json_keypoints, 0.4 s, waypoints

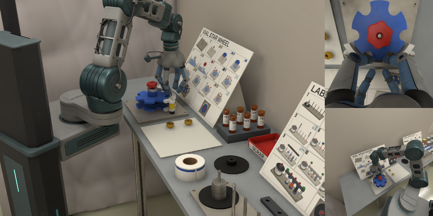R 421 -115 81, 0 0 -100, 96 29 0, 37, tips 0 -29 157, 27 0 157, 0 27 157, -27 0 157. Base. Camera -757 -1177 687, 66 63 -40, 68 -73 -4
{"arm": {"points": [421.1, -115.0, 200.6, 394.1, -123.2, 80.6, 448.1, -106.6, 80.6], "thumb": [0.0, -28.6, 157.5], "index": [27.3, 0.0, 157.2], "middle": [0.0, 27.0, 156.9], "ring": [-27.2, 0.0, 157.2]}, "base": [0.0, 0.0, 0.000]}

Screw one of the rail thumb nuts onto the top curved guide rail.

{"arm": {"points": [421.2, -115.0, 202.6, 390.3, -124.4, 82.6, 452.0, -105.4, 82.6], "thumb": [0.0, -31.8, 156.9], "index": [31.7, 0.0, 157.5], "middle": [0.0, 32.0, 157.1], "ring": [-31.7, 0.0, 157.2]}}
